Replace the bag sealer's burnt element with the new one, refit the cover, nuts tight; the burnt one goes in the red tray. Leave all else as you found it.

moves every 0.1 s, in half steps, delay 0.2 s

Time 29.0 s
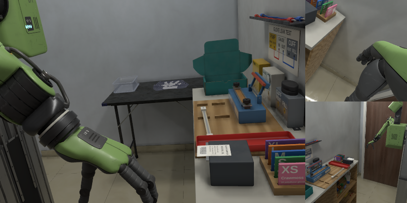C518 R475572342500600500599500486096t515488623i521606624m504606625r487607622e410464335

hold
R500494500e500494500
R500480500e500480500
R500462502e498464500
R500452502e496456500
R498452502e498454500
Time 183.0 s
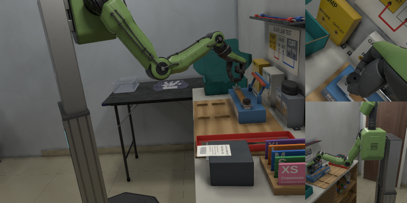C518 R588586552500600500598500517011t516528625i515564625m506545563r489543555e499555519

R498510501
R498510501500498500500
R500512500
R500512500
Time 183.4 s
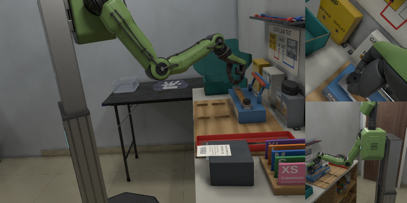C518 R588588552500600500598500518011t516528625i515564625m506545563r489543555e498555519

R500508500
R500504500
hold
hold
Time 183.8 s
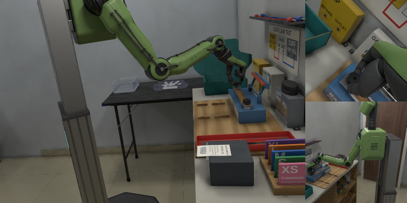C518 R588589552500600500598500518011t516528625i515564625m506545563r489543555e498556519

Rt500512497i502488497
Rt500504499i501497499
Rt500499500i500501500
Rt500498500i500502500
Rt500497500i500503500
Rt500496500i500504500m500500501r500500501
Rt500488500i500512500m500499505r500498505
Rt499487500i499513500m500498507r501497506
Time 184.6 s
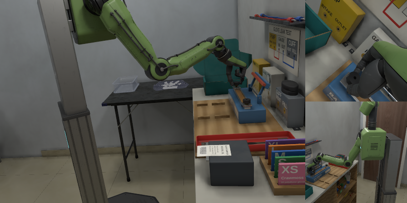C518 R588590552500600500598500518017t516525625i515569626m506545563r489543556e498556519

Ri500510500m500499508r501498507
Rm500500506r500499505
Rr500500504
Rm500500502
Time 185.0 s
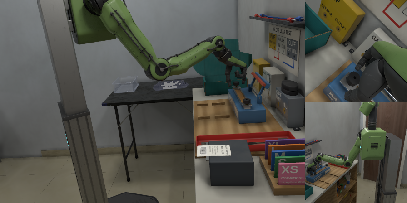C518 R588589552500600500598500518035t515512625i515581626m506543572r490540563e498556519

R495500498
R475500486500502500500
R458502473500506500500
R455500472
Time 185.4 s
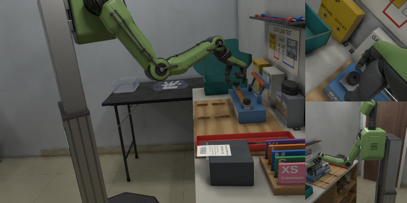C518 R586590551500600500598500518036t515512625i515582626m506543574r490540566e497557517

R463500482
R466500496
R467500508501496502500i500494500
R471500519501492502500i501493500
